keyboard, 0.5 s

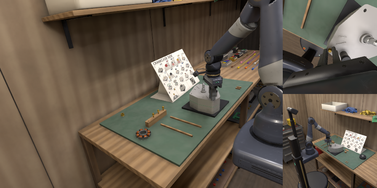R 326 458 897, 0 100 0, -6 0 100, 17. Base. Camera 581, -5 40 92, 99 13 0

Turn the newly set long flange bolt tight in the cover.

> d1 f1 q56
